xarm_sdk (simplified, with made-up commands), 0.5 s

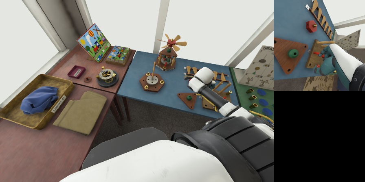R 273 -596 114, -48 -14 -86, 56 -81 -18, 29, tips 15 16 124, 15 78 126, 6 44 74, -10 40 66, -21 39 59. Base. Camera 57 -29 732, 52 -18 -83, -32 -95 0
arm.set_servo_cartesian([273.4, -595.9, 113.6, -167.9, 27.9, 40.5])
arm.set_gripper_position(258)
arm.move_thumb(15.0, 16.4, 124.4)
arm.move_index(14.7, 77.5, 125.5)
arm.move_middle(6.3, 43.6, 74.3)
arm.move_ring(-9.6, 40.1, 66.4)
arm.move_little(-21.1, 39.0, 59.4)
base.move(0.0, 0.0, 0.0)

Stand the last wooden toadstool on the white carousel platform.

arm.set_servo_cartesian([193.9, -659.7, 89.4, -177.9, 34.8, 18.5])
arm.move_thumb(14.9, 16.5, 124.4)
arm.move_index(14.6, 77.3, 125.5)
arm.move_middle(6.3, 43.7, 74.1)
arm.move_ring(-9.7, 40.2, 65.8)
arm.move_little(-20.9, 38.9, 59.4)
base.move(-0.1, -0.1, 0.0)
